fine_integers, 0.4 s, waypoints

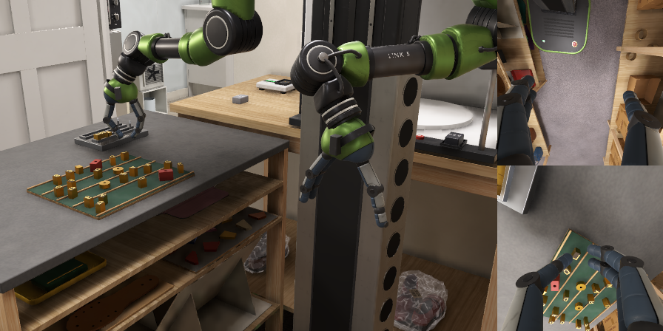R 122 -577 80, -3 8 -100, -70 71 7, 22, tips 0 -20 146, 12 19 146, -12 19 147. L 224 190 139, 0 0 -100, 0 100 0, 126, tips 0 75 145, 12 -74 147, -12 -74 147. Base. Camera 955 642 533, -69 -63 -36, -68 74 0
12237,-57737,8002,-11855,29000,1273,2165,0,-1987,14553,1152,1891,14650,-1151,1884,14681,22368,18954,13852,69,31402,-24,12610,0,7517,14543,1152,-7409,14653,-1152,-7409,14653,0,0,0

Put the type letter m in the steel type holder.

15655,-45235,7496,-14720,28050,851,2142,0,-2020,14553,1151,1932,14708,-1152,1825,14668,22362,19005,13842,69,31404,-41,12610,0,7520,14542,1151,-7410,14652,-1152,-7410,14652,1,4,0
